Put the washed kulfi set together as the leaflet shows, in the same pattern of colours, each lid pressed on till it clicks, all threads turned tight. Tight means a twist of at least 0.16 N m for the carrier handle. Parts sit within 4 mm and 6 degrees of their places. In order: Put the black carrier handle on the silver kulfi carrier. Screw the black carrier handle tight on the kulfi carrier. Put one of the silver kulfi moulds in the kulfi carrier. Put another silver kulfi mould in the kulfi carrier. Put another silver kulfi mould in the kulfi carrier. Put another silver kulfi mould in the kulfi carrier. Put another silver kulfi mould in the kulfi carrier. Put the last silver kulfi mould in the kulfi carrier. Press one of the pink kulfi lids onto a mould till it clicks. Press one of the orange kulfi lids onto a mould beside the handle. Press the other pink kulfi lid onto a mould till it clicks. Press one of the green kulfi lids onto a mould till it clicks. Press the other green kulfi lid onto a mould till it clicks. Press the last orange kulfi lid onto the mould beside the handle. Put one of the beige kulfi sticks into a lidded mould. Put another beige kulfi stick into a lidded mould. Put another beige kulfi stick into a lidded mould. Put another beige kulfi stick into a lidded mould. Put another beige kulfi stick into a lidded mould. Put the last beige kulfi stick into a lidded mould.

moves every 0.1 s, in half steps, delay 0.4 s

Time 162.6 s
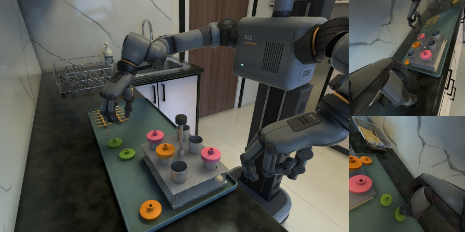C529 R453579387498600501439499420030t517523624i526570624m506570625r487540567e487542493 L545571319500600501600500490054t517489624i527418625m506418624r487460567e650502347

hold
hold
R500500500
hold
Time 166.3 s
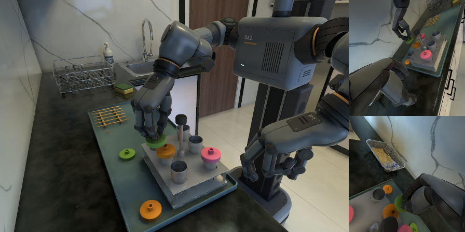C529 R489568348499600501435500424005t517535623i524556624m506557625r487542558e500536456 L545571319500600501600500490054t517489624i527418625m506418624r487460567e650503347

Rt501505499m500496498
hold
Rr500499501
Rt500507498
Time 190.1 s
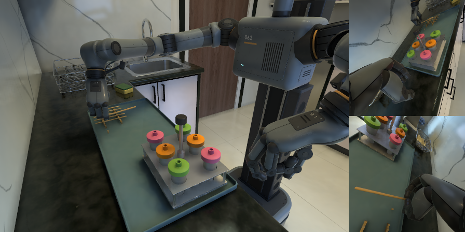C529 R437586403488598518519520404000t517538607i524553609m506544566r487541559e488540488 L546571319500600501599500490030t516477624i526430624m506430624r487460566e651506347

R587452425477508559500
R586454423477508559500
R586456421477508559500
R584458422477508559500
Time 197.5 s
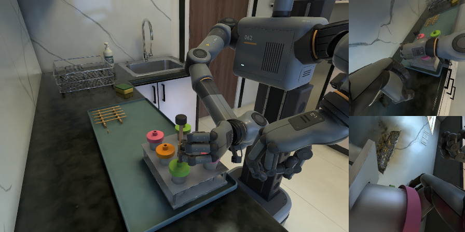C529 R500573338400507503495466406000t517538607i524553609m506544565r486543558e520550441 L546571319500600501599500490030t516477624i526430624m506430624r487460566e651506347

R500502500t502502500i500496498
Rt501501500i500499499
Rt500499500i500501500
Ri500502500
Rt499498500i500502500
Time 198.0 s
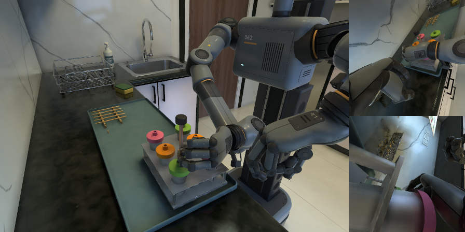C529 R500576338400508503495466406000t517538607i524553609m506544565r486543558e521550440 L546571319500600501599500490030t516477624i526430624m506430624r487460566e651506347

R499496502t500497500i501503500m500500501
R499470502501500498500t500494500i500507500m500499505r500499504
R495442506502500493500t501496500m500500506r500499505
R479420523507496481500m500500506r500499505
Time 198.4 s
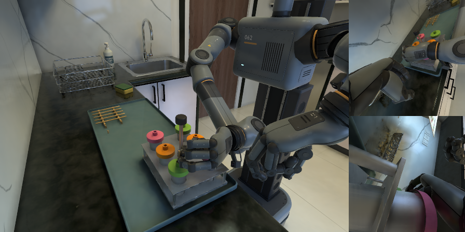C529 R500576338400508503495466406000t517538607i525554609m506544565r486543558e522550440 L546571319500600501599500490030t516477624i526430624m506430624r487460566e651506347

R460412543513494471500i500501500m500500505r500499505e414444556
R438428566513492467500m500500504r500499504e406450579
R424456582513492465500m500500503e411466596
R415484589515494465500
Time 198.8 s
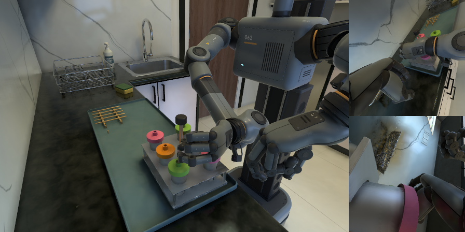C529 R499570339401510503494467406002t517533607i525560609m506543569r487542561e518547441 L546571319500600501599500490030t516477624i526430624m506430624r487460566e651506347

R415500589515494465500
R413512590515494465500e450492616
R415520589515494465500e463486611
R417524586515494465500e475484607
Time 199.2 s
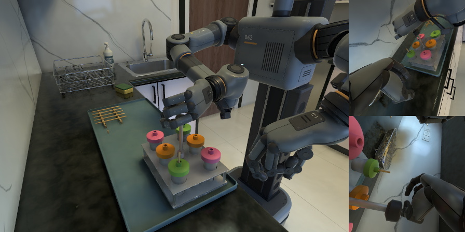C529 R490557349405530499493476403003t517532607i525561609m506544574r487541566e499537458 L546571319500600501599500490030t516477624i526430624m506430624r487460566e651506347

R416528585515494465500e484480596
R418534582513492465500e491482586
R418538582513492465500e497480578
R418542582515494465500
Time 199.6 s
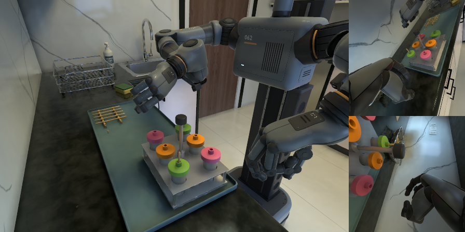C529 R469560371418557499494490401003t517532608i525561609m506544575r487540566e488535482 L546571319500600501599500490030t516477624i526430624m506430624r487460566e651506347

R417544580514494463500
R420548577514494463500
R420552577515494465500
R424558574515492465500
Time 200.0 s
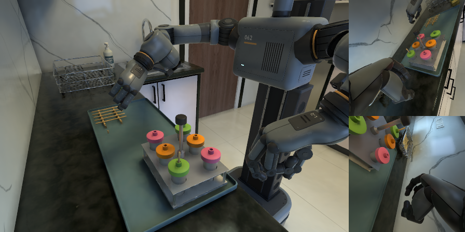C529 R452568390435576502499502400003t517532608i525561609m506544575r487540566e486531502 L546571319500600501599500490030t516477624i526430624m506430624r487460566e651506347

R425564572515492465500
R433568563513494467500
R441570555512494469500
R459566539512494476500
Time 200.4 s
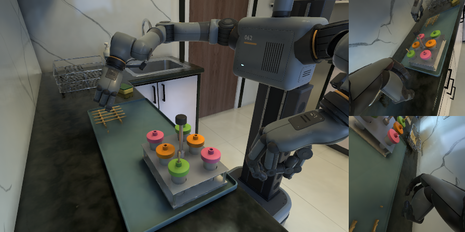C529 R435579407458590508506512401003t517532608i525561609m506544575r487540566e487528509 L546571319500600501599500490030t516477624i526430624m506430624r487460566e651506347

R478558523508496483500
R490536509504498493500
hold
R499500502
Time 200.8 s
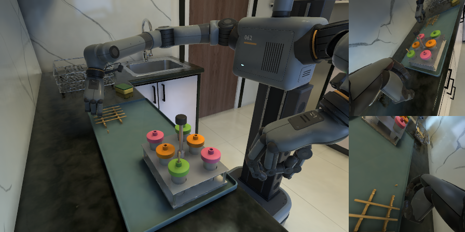C529 R422593422482597515515518403003t517532608i525561609m506544575r487540566e486534500 L546571319500600501599500490030t516477624i526430624m506430624r487460566e651506347

hold
hold
R499510498
R499520498
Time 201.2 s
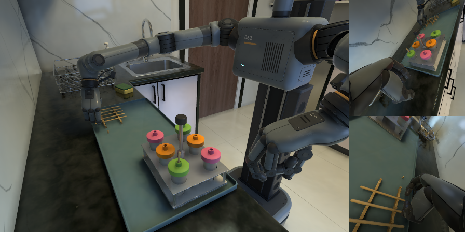C529 R419602425490598518519520404003t517532608i525561609m506544575r487540566e487538490 L546571319500600501599500490030t516477624i526430624m506430624r487460566e651506347

R499522498
R498518501
R500510500
R500504500
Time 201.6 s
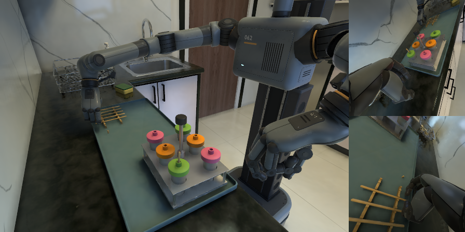C529 R419603425489598519519520404003t517532608i525561609m506544575r487540566e487538490 L546571319500600501599500490030t516477624i526430624m506430624r487460566e651506347

hold
hold
Rt500501500i500498500
Rt500505500i500495500
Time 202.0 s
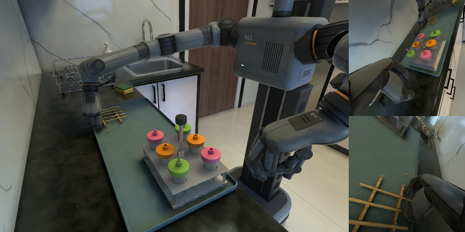C529 R419607425489598519519520404003t517532608i525561609m506544575r487540566e488540488 L546571319500600501599500490030t516477624i526430624m506430624r487460566e651506347

Ri500495500
Ri500495500
Rt500503500i500495500
Rt500503500i500495500
Rt500499500i500499499
Rt501501498i500498497m500500499r500500499
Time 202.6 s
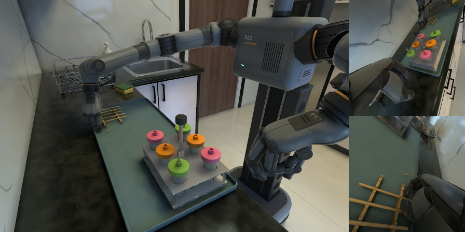C529 R419607425489598519519520404000t517536608i525557609m506544575r487540566e488540488 L546571319500600501599500490030t516477624i526430624m506430624r487460566e651506347

Rt501503498i500497497m500500497r500500497
Rt501504498i500496498
Rm500500497r500500497
Ri500497499m500500497r500500497
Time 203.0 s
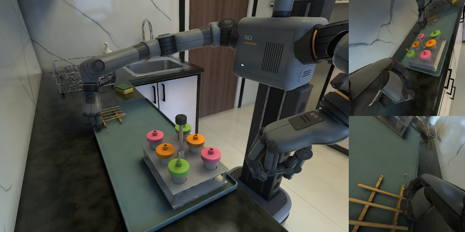C529 R419607425489598519519520404000t517537608i524553610m506544575r487540566e488540488 L546571319500600501599500490030t516477624i526430624m506430624r487460566e651506347

Rm500500497
R500498500m500500497r500500497
R507478496499500502500m500500497
R518452489494500508500e488474553
